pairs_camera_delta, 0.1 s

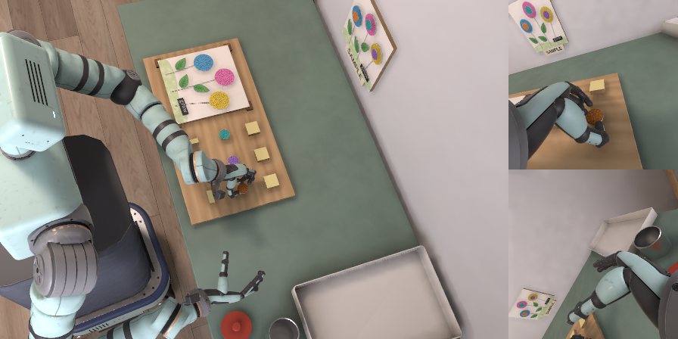R -25 221 1277, 41 -85 33, 81 51 29, 81, tips 13 -10 103, 18 89 104, 3 90 105. L -28 54 1526, 23 64 73, -72 61 -32, 20, tips 14 -17 90, 14 -62 91, 5 -36 63. Base. Camera 1465, 9 -37 -92

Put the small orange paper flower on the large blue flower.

R: position x=+0 y=+0 z=+0 rotation rx=+0.0 ry=+0.1 rz=+0.0 | L: position x=+0 y=+1 z=+4 rotation rx=+0.0 ry=+0.1 rz=-0.1 grip=+1 thumb thumb_x=+0 thumb_y=+2 thumb_z=+0 index index_x=+0 index_y=+2 index_z=+0 middle middle_x=+0 middle_y=+0 middle_z=-1 | base forward=+0 left=+0 turn_left=+0.0
